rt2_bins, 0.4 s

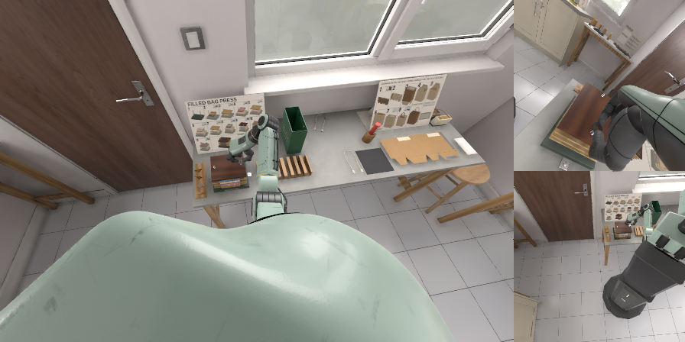R 467 400 868, -2 3 -100, -62 78 4, 6, tips 22 37 129, 24 72 131, 8 53 82, -13 50 72. Base. Head 34 60. Camera 86 38 1661, 42 28 -86, 56 -83 0

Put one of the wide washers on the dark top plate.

0 128 128 126 128 128 128 255 128 128 128 128 128 128 128 128 128 128 128 128 128 128 128 128 128
